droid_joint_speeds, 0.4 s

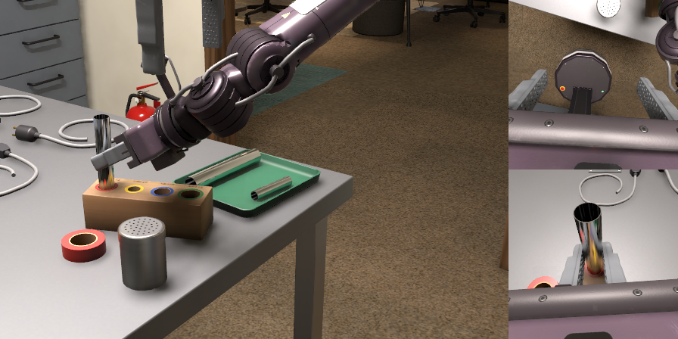R joints 90 36 -125 83 -9 -38 -57, 727 -195 101, 87 0 -50, 0 -100 0, 21. L joints 128 -5 -115 70 -78 45 161, 510 -48 312, 0 0 -100, 0 -100 0, 110. Torso joints 787. Camera 154 575 482, 38 -84 -39, -91 -41 0

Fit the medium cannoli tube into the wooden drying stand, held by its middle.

[-0.10, 0.00, 0.04, -0.05, 0.08, -0.01, -0.07, 1.00, 0.00, 0.00, 0.00, 0.00, 0.00, 0.00, 0.00, 0.00, 0.001]
